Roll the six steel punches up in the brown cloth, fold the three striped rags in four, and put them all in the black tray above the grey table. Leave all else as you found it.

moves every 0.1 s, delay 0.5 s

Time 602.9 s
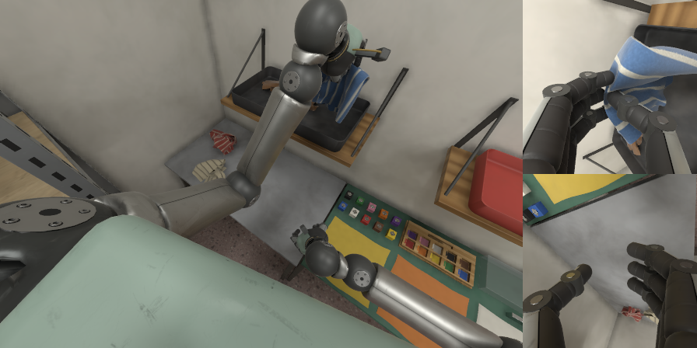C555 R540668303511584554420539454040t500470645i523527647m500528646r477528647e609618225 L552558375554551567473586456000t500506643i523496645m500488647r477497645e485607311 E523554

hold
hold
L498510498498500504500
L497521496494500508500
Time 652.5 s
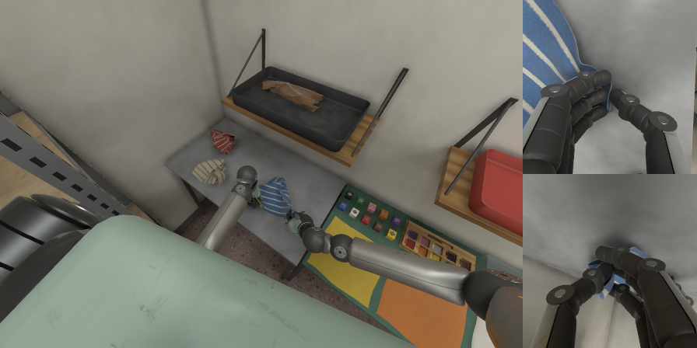C555 R532692328487576564415524454000t500494645i523494643m500509649r477495644e609607252 L486704350502600502415503448001t500508645i523493646m500490647r477492646e451638266 E523554

Lt500489496i500501499m500508498r500503498
Lt500487494i500503498m500509497r500504497
hold
hold
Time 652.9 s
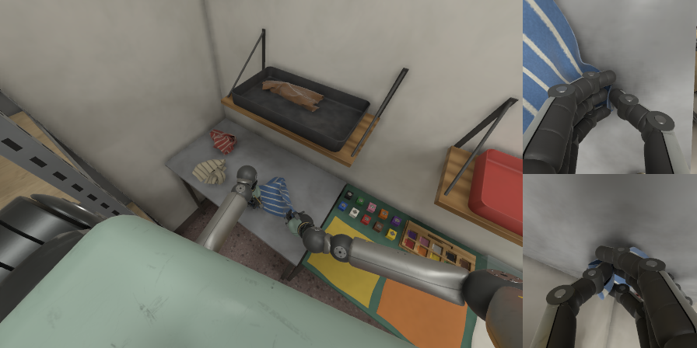C555 R532692328487576564415524454000t500494645i523494643m500509649r477495644e609607252 L486704350502600502415503448001t500508646i523498646m500490647r477496647e451638266 E523554

hold
R501497498 L499495500501499499500
R501495497 L498490501502498498500
R502494497 L498487502503498498500
R502493496499500499500 L498486501503498498500
R502491495 L498485501504498498500
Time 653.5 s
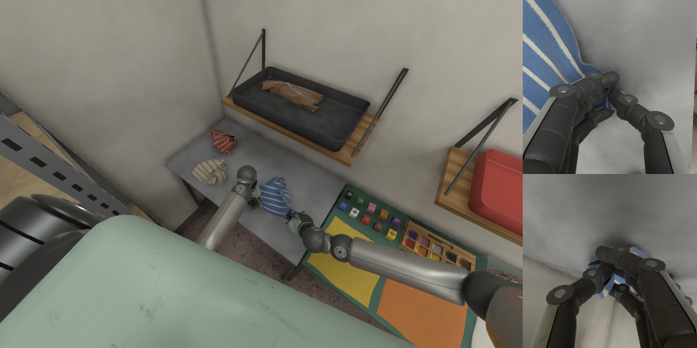C555 R532692328487576564415524454000t500494645i523494643m500509649r477495644e609607252 L486704350503600502415503448000t500507646i523501645m500490648r477498645e452638266 E523554

R502488494500501499500 L497482502504498497500
R502484493500501498500 L496476504505497496500r500501500
R503481493499500498500 L495472504505497495500
R503479492499500498500 L494470504506497495500
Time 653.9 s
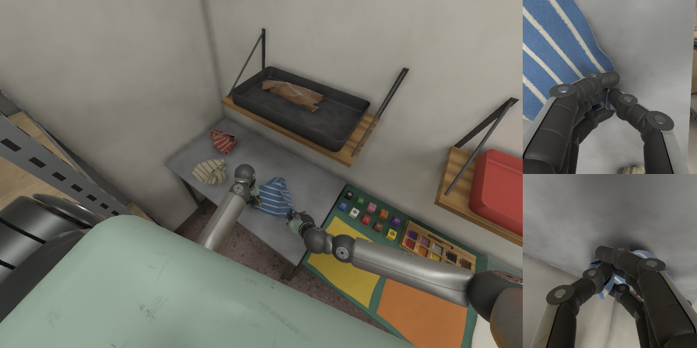C555 R533690327487577563415524453000t500494645i523494643m500509649r477495644e610606251 L485699351505600506416508446000t500506645i523501644m500489648r477499645e451639263 E523554

R503477492500501497500 L495469503506496495500
R502473492501502496500 L496466503506496495500
R501471492501502496500 L495465503505496495500
R500469493502502495500 L496465503505496494500e505499499
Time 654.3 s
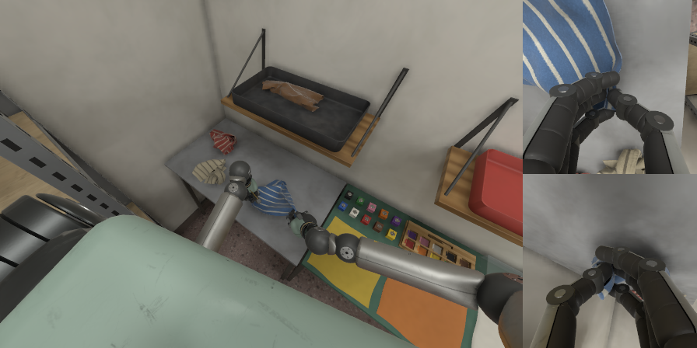C555 R534683324490577562415526454000t500494645i523494643m500509649r477495644e613604250 L484689353511599513419516443000t500506645i523501644m500489648r477500645e452639259 E523554

R499468493502502494500 L497464503505496494500e505499500
R499468493502502494500 L497463502505495494500
R498469494502502495500 L496465500505495495500
R497473495500501498500 L497472499504497496500
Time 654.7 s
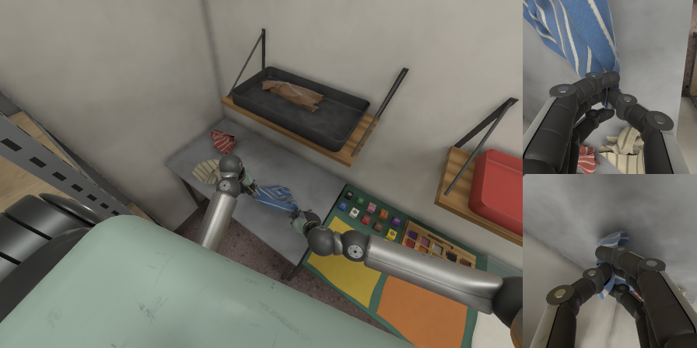C555 R535672321495577563416531456000t500494645i523494643m500509649r477495644e616602248 L482675355517596522425528441000t500506645i523501644m500489648r477500645e454639256 E523554

R498480496498500500500 L498479499503498497500
R500483497497499500500 L498482499502498498500
R500480497497499500500 L498481499502498498500
R500477496496499500500e419537460 L497477499503498497500
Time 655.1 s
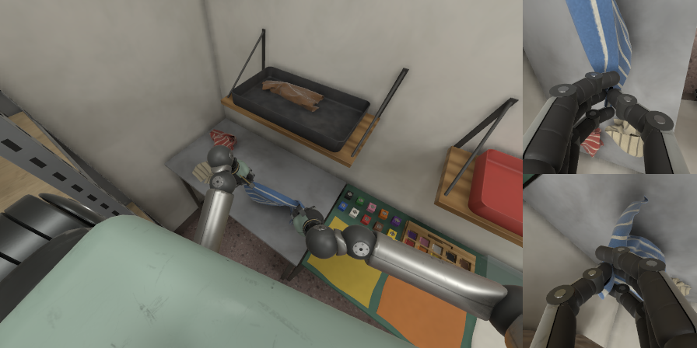C555 R535658319503575566417539459000t500494645i523494643m500509649r477495644e612609243 L481659356524592531432539438000t500506645i523501644m500489648r477500645e456638255 E523554

R499474496496499500500e419524472 L496473498503498497500
R498471496496499500500e423512490 L497471497503497496500
R499472497496499500500e434503502 L498472498503497496500
R500483498e467499505 L499483499
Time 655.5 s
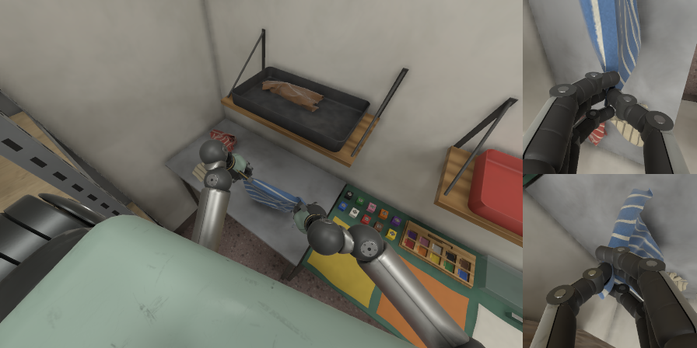C555 R534649318501578563418537456000t500494645i523494643m500509649r477495644e586632221 L480650356526590536435544438000t500506645i523501644m500489648r477500645e457638256 E523554

R500494499499500500500e494500504
Re502501502 L501499499
hold
hold
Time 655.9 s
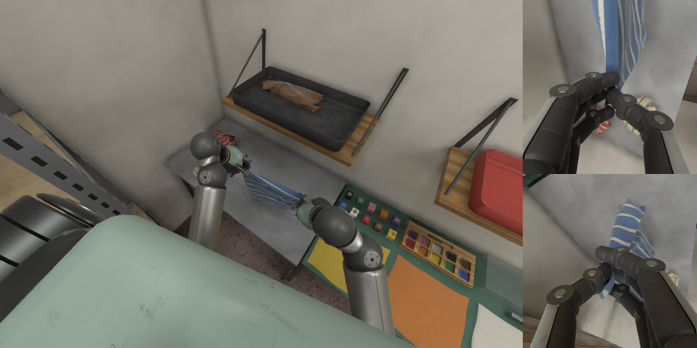C555 R534638316499582557419533451000t500494645i523494643m500509649r477495644e551639213 L479638356530586541441551437000t500506645i523501644m500488648r477500645e458638258 E523554

hold
hold
hold
hold
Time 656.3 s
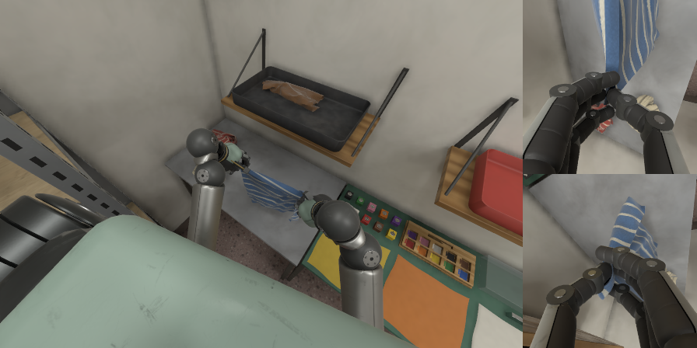C555 R534636316499583556419533451000t500494645i523494643m500509649r477495644e549639213 L479637356530586541441551437000t500506645i523501644m500488648r477500645e457638259 E523554

hold
hold
hold
hold
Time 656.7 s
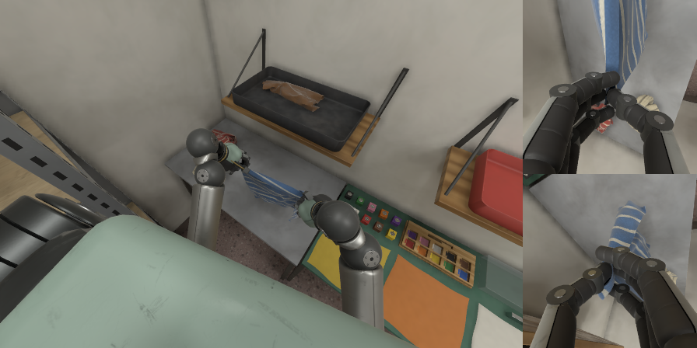C555 R534636316499583556419533451000t500494645i523494643m500509649r477495644e549639213 L479637356530586541441551437000t500506645i523501644m500488648r477500645e458638259 E523554

hold
hold
hold
hold
